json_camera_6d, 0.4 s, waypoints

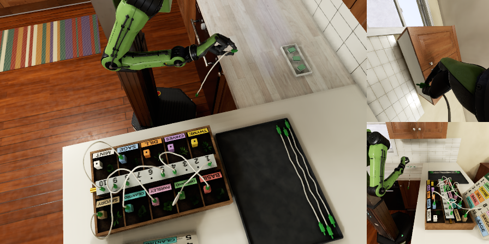R 197 -289 959, 93 37 3, 30 -72 -62, 1, tips 16 35 124, 17 58 125, 7 45 63, -11 43 56. Base. Camera 1934, -2 -43 -90
{"arm": {"position": [0.197, -0.289, 0.959], "rotation": [0.209, -0.585, 0.784, 0.305, -0.723, -0.620], "gripper": 0.001, "thumb": [0.016, 0.035, 0.124], "index": [0.017, 0.058, 0.125], "middle": [0.007, 0.045, 0.063], "ring": [-0.011, 0.043, 0.056]}, "base": [0.000, 0.000, 0.000]}

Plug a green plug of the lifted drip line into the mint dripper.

{"arm": {"position": [0.182, -0.282, 0.978], "rotation": [0.169, -0.582, 0.795, 0.359, -0.715, -0.600], "gripper": 0.000, "thumb": [0.017, 0.053, 0.118], "index": [0.019, 0.041, 0.119], "middle": [0.007, 0.045, 0.063], "ring": [-0.010, 0.043, 0.056]}, "base": [0.000, 0.000, 0.000]}
